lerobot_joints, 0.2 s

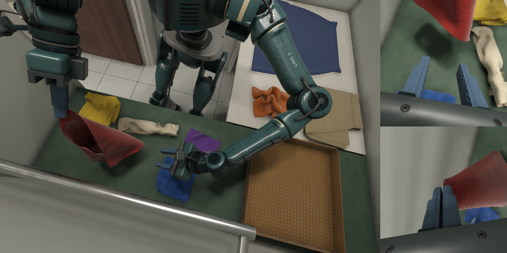R joints 86 10 -56 93 45 -105 117, 555 -4 1196, 67 9 -74, -58 -57 -59, 2. L joints 62 59 -80 91 132 -42 -83, 511 174 929, 23 -81 -53, -97 -19 -14, 39. Torso joints 421. Base. Camera 575 290 1530, -33 -13 -93, -48 88 5
{"right_j1.pos": 86.0, "right_j2.pos": 10.1, "right_j3.pos": -56.1, "right_j4.pos": 93.3, "right_j5.pos": 45.5, "right_j6.pos": -104.5, "right_j7.pos": 116.6, "right_grip.pos": 1, "left_j1.pos": 62.4, "left_j2.pos": 58.8, "left_j3.pos": -80.5, "left_j4.pos": 91.0, "left_j5.pos": 132.5, "left_j6.pos": -41.9, "left_j7.pos": -83.3, "left_grip.pos": 36, "t1.pos": 420.7, "forward.pos": 0.0, "left.pos": 0.0, "turn_left.pos": 0.0}

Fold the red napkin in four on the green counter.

{"right_j1.pos": 86.2, "right_j2.pos": 9.9, "right_j3.pos": -56.2, "right_j4.pos": 93.0, "right_j5.pos": 45.4, "right_j6.pos": -104.8, "right_j7.pos": 116.9, "right_grip.pos": 0, "left_j1.pos": 62.6, "left_j2.pos": 59.0, "left_j3.pos": -80.5, "left_j4.pos": 91.1, "left_j5.pos": 132.4, "left_j6.pos": -41.9, "left_j7.pos": -83.0, "left_grip.pos": 36, "t1.pos": 420.4, "forward.pos": 0.0, "left.pos": 0.0, "turn_left.pos": 0.0}
